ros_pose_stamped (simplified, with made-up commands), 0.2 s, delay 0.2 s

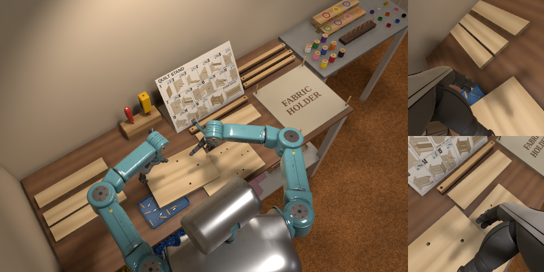R 525 -72 996, 2 60 -80, 32 -76 -56, 96, tips 15 -12 123, 22 106 124, 4 106 126. L 509 137 987, 9 -32 -94, 24 -91 34, 96, tips 16 12 123, 21 -106 124, 4 -106 125. Base. Camera -200 148 2397, 48 -16 -86, -34 -94 -2
right_pose: {position: {x: 0.5251, y: -0.0722, z: 0.9965}, orientation: {x: -0.937, y: -0.154, z: -0.060, w: 0.309}}
right_gripper: {position: 0.0960}
right_thumb: {thumb_x: 0.0152, thumb_y: -0.0125, thumb_z: 0.1229}
right_index: {index_x: 0.0216, index_y: 0.1055, index_z: 0.1240}
right_middle: {middle_x: 0.0044, middle_y: 0.1061, middle_z: 0.1256}
left_pose: {position: {x: 0.5093, y: 0.1371, z: 0.9868}, orientation: {x: 0.977, y: 0.130, z: 0.025, w: 0.170}}
left_gripper: {position: 0.0960}
left_thumb: {thumb_x: 0.0157, thumb_y: 0.0118, thumb_z: 0.1231}
left_index: {index_x: 0.0211, index_y: -0.1057, index_z: 0.1242}
left_middle: {middle_x: 0.0041, middle_y: -0.1061, middle_z: 0.1253}
base: {forward: 0.0000, left: 0.0000, turn_left: 0.000}

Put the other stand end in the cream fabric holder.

right_pose: {position: {x: 0.5324, y: -0.0810, z: 0.9574}, orientation: {x: -0.947, y: -0.103, z: -0.004, w: 0.303}}
right_thumb: {thumb_x: 0.0153, thumb_y: -0.0118, thumb_z: 0.1230}
right_index: {index_x: 0.0216, index_y: 0.1052, index_z: 0.1245}
right_middle: {middle_x: 0.0044, middle_y: 0.1057, middle_z: 0.1255}
left_pose: {position: {x: 0.5021, y: 0.1493, z: 0.9512}, orientation: {x: 0.962, y: 0.095, z: 0.026, w: 0.256}}
left_thumb: {thumb_x: 0.0157, thumb_y: 0.0120, thumb_z: 0.1231}
left_index: {index_x: 0.0210, index_y: -0.1051, index_z: 0.1248}
left_middle: {middle_x: 0.0042, middle_y: -0.1055, middle_z: 0.1252}
base: {forward: -0.0001, left: 0.0000, turn_left: 0.000}
